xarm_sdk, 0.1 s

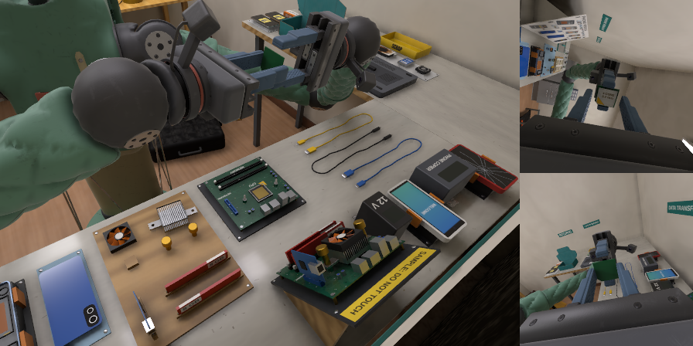R 605 339 379, -36 93 -13, 93 35 -9, 37. L 597 360 377, 35 -93 13, 4 15 99, 50. Camera 975 165 583, -64 29 -71, 39 92 3
right.set_servo_cartesian([604.7, 339.2, 378.9, -144.4, -80.8, 75.1])
right.set_gripper_position(283)
left.set_servo_cartesian([596.8, 360.2, 377.0, 82.7, 5.5, 20.2])
left.set_gripper_position(383)

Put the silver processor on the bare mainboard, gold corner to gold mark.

right.set_servo_cartesian([604.3, 339.2, 379.1, -144.6, -80.8, 75.3])
right.set_gripper_position(261)
left.set_servo_cartesian([597.8, 357.7, 377.5, 82.7, 5.5, 20.3])
